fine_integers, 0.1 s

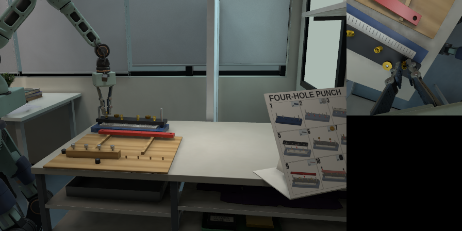R 464 166 95, 0 0 -100, -90 -45 0, 13. Base. Camera 684 -1317 439, 6 97 -25, 100 -7 -2
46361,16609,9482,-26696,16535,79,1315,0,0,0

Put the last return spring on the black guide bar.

46184,16583,9232,-26698,16534,78,0,-9,-4,-5
